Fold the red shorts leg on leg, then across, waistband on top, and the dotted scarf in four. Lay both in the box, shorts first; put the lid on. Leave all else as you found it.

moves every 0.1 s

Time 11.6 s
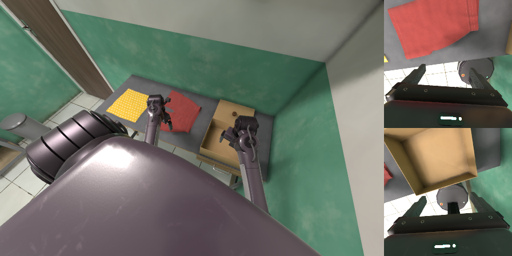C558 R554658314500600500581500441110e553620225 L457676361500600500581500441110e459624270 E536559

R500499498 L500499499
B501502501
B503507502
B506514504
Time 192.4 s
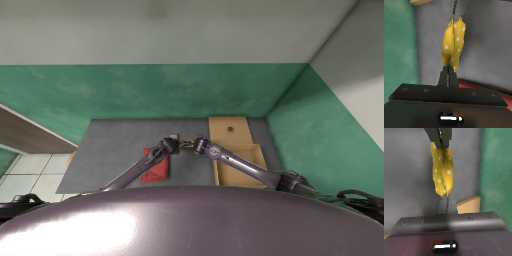C558 R510687338492586550500450586002e585615259 L481687337510586550501550414002e418618243 E500558

hold
hold
hold
R502500497 L499500497
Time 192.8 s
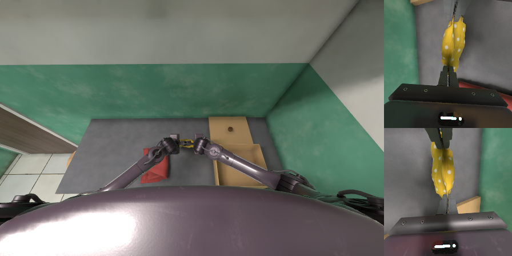C558 R510687337493586550500450587002e585615259 L481687337510586550501550414002e418618242 E500558

R502503491 L499503491
R502507484 L500507484499500500500
R502510481499500500500 L500509481
R501510481 L499509481
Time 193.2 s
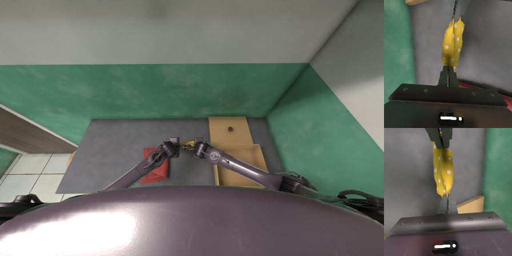C558 R510689333492587550500450587002e587615257 L481689333511586549500549413002e417618240 E500558

R501509481 L499509482
R501509482499500499500 L499510482499500501500
R502509483 L499509483
R502509483 L499509484
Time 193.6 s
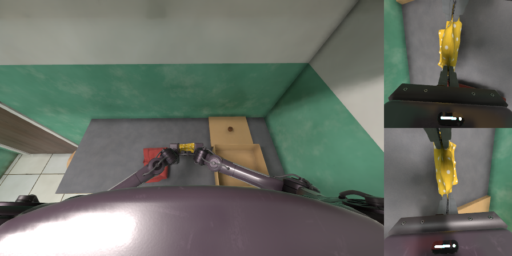C558 R510693326492587548500452587002e588615256 L481693325510587548500549413002e415617237 E500558

R501509483 L500509484499499500500
R501509484499500500500 L499509484
R502509485 L499509485
R502509486 L500509486499500500500
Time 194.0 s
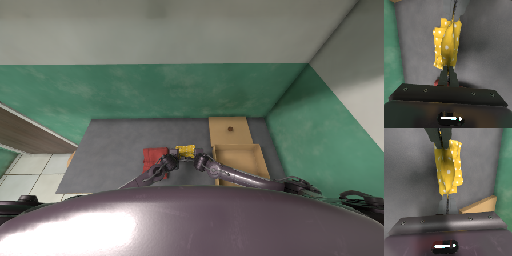C558 R510697319492588547500452588002e589615254 L481697319510587548500548412002e414617235 E500558

R501509486499500499500 L499508487
R501509487 L499508487
R501509487 L499509487
R501508487499501500500 L499509487499500501500
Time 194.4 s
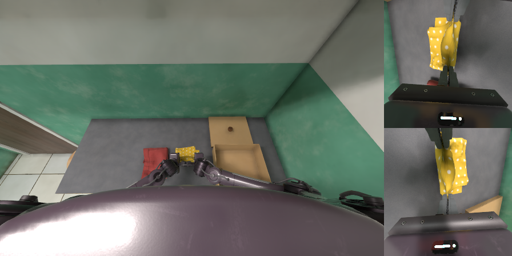C558 R510701314492588547499453588002e589616253 L481701313511588547500547412002e413616233 E500558

R501508488 L499508488
R502509488 L500508489
R502509488499500499500 L500509489499499500500
R501508489 L499509489
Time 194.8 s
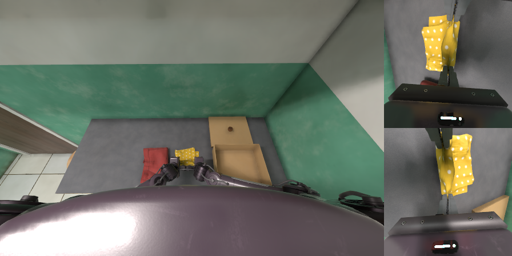C558 R510706308493589545500454589002e588616252 L481706308510589545500546411002e413617232 E500558

R501508490 L499508490
R501508490499500500500 L499508490499500500500
R501508491 L500508491
R502507492 L500507492
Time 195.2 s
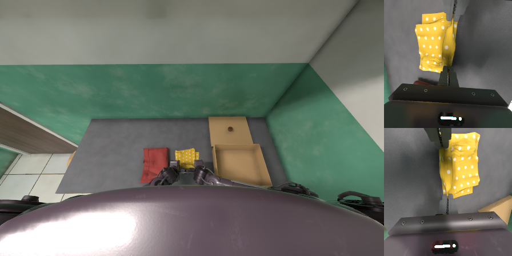C558 R510709304492589544500456590002e587617251 L481709304511589544500545410002e414617231 E500558

R502505494 L500504495
L499501498
R501500499
hold
R501499499500500500510 L499500500500500501510
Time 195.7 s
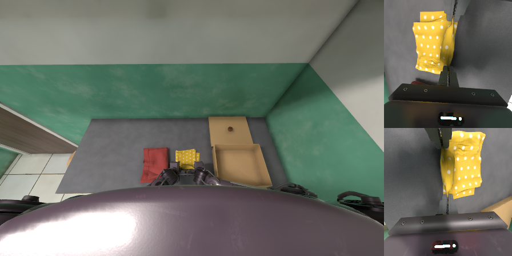C558 R510711303492589544500456590002e587617250 L481711303511589544500544410002e414617230 E500558

R501499499500500500506 L499499500500500501506
R502499499500500499512 L500499499500499500512
L500498499
R500498499500500500510 L501498499500500500510
